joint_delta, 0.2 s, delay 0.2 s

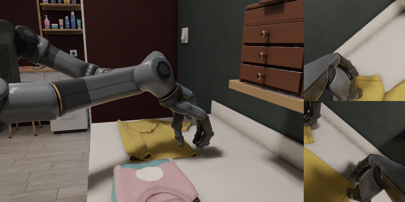R joints 62 26 -56 74 44 -62 36, 713 -1 41, 0 0 -100, 93 37 0, 26, tips 17 26 123, 25 68 125, 6 68 125, -14 68 121. L joints 42 42 -39 90 26 -81 62, 689 239 40, 0 0 -100, -93 -37 0, 30, tips 16 -23 124, 26 -70 125, 6 -70 125, -15 -70 121. Torso joints 544. Base. Camera 706 -634 310, -15 96 -24, 99 15 -1

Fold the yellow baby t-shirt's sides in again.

R492495495494492509502501t500500501i500500500m500500500r500500500 L488498495501485514508499t500500500i500500500m500500500r500499500
